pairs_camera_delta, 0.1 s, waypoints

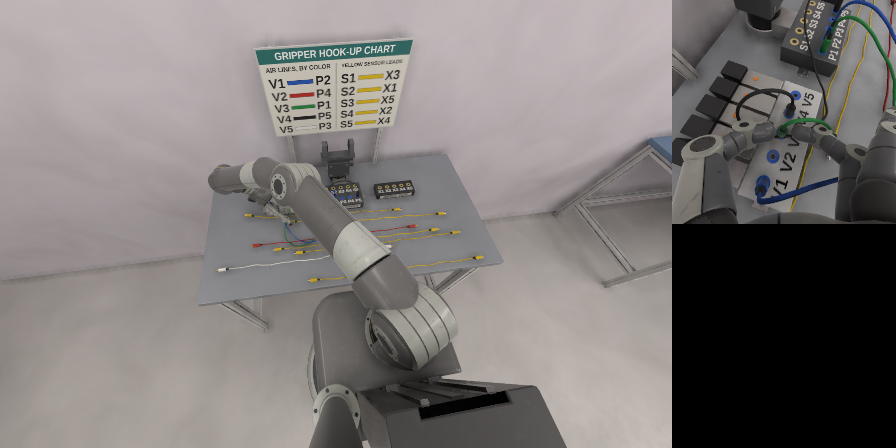R -217 -116 1061, 63 14 77, 44 75 -49, 18, tips 0 -22 158, 30 125 157, 0 19 160, -30 125 157. Base. Camera 1763, 0 -52 -86

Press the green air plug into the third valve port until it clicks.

position x=-1 y=+0 z=-1 rotation rx=+0.0 ry=+0.2 rz=-0.3 grip=-9 thumb thumb_x=+0 thumb_y=+4 thumb_z=+0 index index_x=+0 index_y=+0 index_z=+0 middle middle_x=+0 middle_y=-4 middle_z=+0 ring ring_x=+0 ring_y=+0 ring_z=+0 | base forward=+0 left=+0 turn_left=+0.0
